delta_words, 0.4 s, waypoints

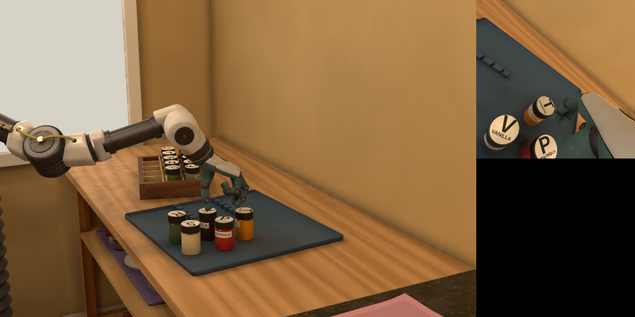R -43 521 1507, 0 100 1, 89 0 46, 59, tips 15 10 124, 24 83 125, 6 84 125, -10 41 66, -22 39 60. Base. Camera 637, 0 26 96, 100 1 0

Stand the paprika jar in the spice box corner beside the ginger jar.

R right 5 down 11 near 12 ccw 3 close 1t500499500i500500500m500500500r500500500l500500500 B500500500
